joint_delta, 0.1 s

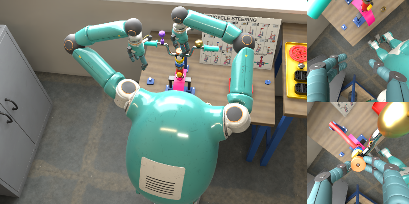R joints 132 28 -66 85 104 -102 -144, 435 91 377, 0 0 -100, -60 -80 0, 27, tips 0 -23 145, 12 20 146, -12 22 146. L joints 113 94 -33 137 -45 109 -45, 282 245 421, 0 0 -100, -61 -79 0, 52, tips 0 35 146, 12 -34 146, -12 -34 146. Torso joints 366. Base. Camera -630 -194 1704, 48 21 -85, 29 -95 -7

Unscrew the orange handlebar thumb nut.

R498498508502497493402504t500498500i500503500m500503500 L502500501500502501501501t500500500i500500500m500500500 B500500500
